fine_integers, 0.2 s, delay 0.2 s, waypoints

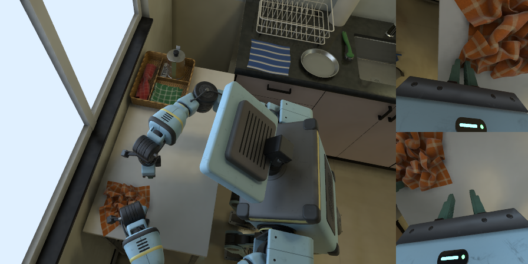R 560 11 90, 0 0 -100, 27 -96 0, 36. L 552 218 13, 0 -1 -100, -1 -100 1, 10. Base. Camera 368 420 1183, 3 -50 -87, -98 -19 7
55986,1140,8983,31096,4274,34,3576,55246,21754,1323,31346,-191,23,1035,0,0,0

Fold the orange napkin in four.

56019,1150,8967,31104,4210,60,3576,55269,22022,1024,31353,-170,24,788,-1,-32,1
